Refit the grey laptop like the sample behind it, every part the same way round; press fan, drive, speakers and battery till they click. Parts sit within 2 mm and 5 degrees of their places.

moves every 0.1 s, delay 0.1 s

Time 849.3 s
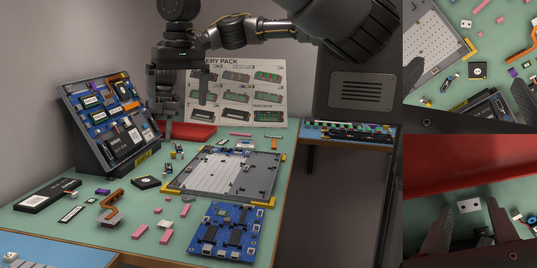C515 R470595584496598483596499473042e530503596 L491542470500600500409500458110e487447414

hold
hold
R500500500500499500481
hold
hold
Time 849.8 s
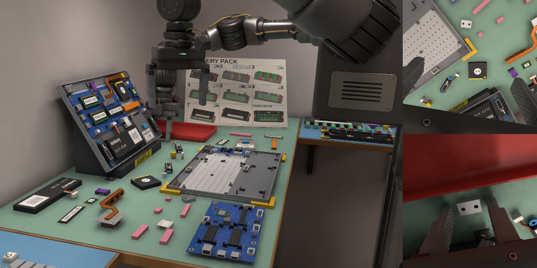C515 R470596584496598483596499474037e530503595 L492542470500600500409500458110e487447414

hold
R500499500
R500495500
R500489500500500500495
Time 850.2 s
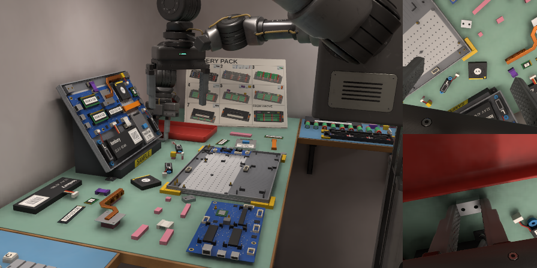C515 R470595583496598483597499474027e530502595 L492542470500600500409500458110e487447414

R500480500
R502474499
R511474493501496499500
R523478486502492498500
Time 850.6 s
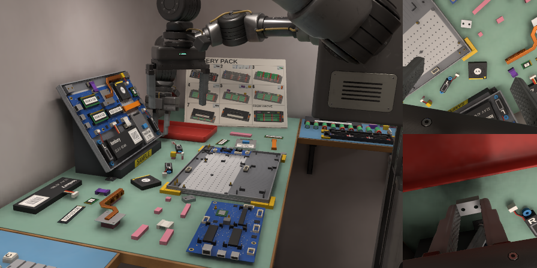C515 R470587583496599483597500474027e532496598 L491542470500600500409500458110e487447414

R534487478503487497500
R541495474503484496500e510486513
R545499471503482495500e508490510
R545500470502482495500e505492505
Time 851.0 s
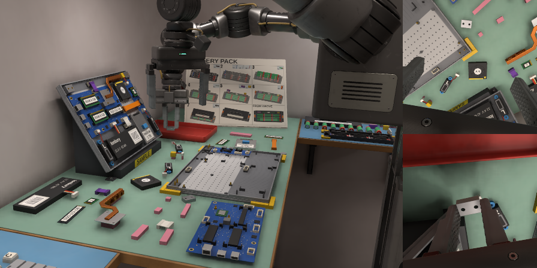C515 R484583575502599487600497492027e536491604 L492542470500600500409500458110e487447414

R545501471502482495500
R544500471502482495500
R543506472501483494500
R538509475501485494500
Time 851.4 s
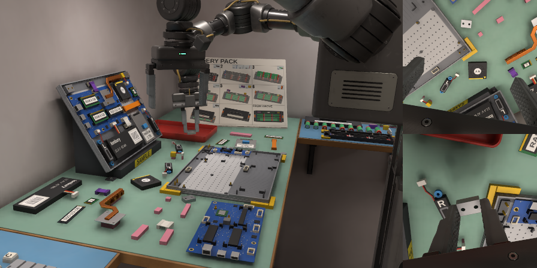C515 R502583564511599492598491516027e537490604 L492542470500600500409500458110e487447414

R529509481500489496500
R518506489500490498500
R509503495497479500500
R504501498494464501500
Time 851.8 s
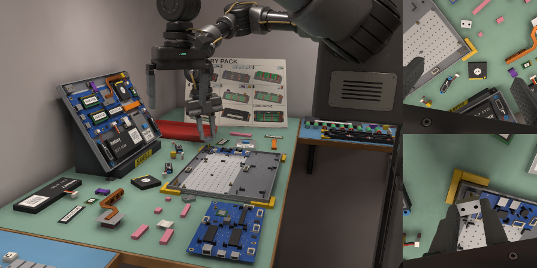C515 R512586557516599495593486533027e535492603 L491542470500600500409500458110e487447414

R500500499492455502500e498492497
R499500500492453502500
R499500500492452503500
R500500500492456503500
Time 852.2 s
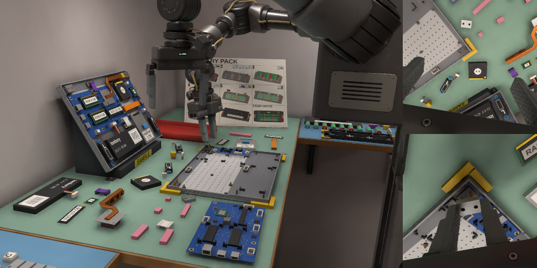C515 R512586557517598495558494581027e535489602 L492542470500600500409500459110e487447414

R501500500495471502500
R500499500498487501500
R500499500
hold
